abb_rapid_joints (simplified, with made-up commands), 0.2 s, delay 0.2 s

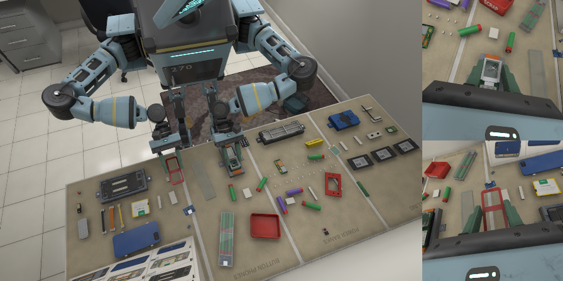R joints 119 45 -109 129 -157 72 94, 540 -152 91, 81 11 -58, 14 -99 1, 46. L joints 119 23 -110 117 -143 86 111, 541 81 54, 74 9 -67, 12 -99 0, 38. Torso joints 408. Camera 926 -66 869, -52 8 -85, 20 98 -3
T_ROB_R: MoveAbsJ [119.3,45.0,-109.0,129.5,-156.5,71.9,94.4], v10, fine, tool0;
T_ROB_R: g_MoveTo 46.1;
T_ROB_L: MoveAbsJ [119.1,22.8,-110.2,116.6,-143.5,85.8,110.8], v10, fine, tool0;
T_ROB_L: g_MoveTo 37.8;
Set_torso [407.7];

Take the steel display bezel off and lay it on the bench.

T_ROB_R: MoveAbsJ [119.2,44.9,-109.0,129.4,-156.6,71.9,94.5], v10, fine, tool0;
T_ROB_R: g_MoveTo 36.6;
T_ROB_L: MoveAbsJ [121.3,31.0,-110.2,122.7,-143.5,84.8,108.4], v200, fine, tool0;
T_ROB_L: g_MoveTo 27.9;
